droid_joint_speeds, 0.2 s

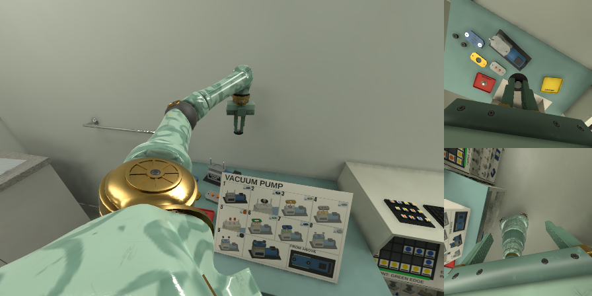R joints 113 35 -107 102 -105 99 -147, 447 -156 1184, 0 0 -100, 0 -100 0, 110. L joints 75 76 -54 61 125 -132 -81, 389 658 1188, 0 1 -100, 93 -36 -1, 15. Torso joints 460. Base. Head 67 33. Camera 65 83 1517, 33 77 -55, 92 -39 0

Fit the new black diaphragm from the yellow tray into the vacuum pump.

[0.00, -0.01, 0.00, -0.01, 0.00, 0.00, -0.01, 0.00, 0.00, -0.01, 0.00, -0.02, -0.01, 0.00, -0.01, 0.89, 0.000, -0.141, 0.077, 0.18, 0.00, 0.00]
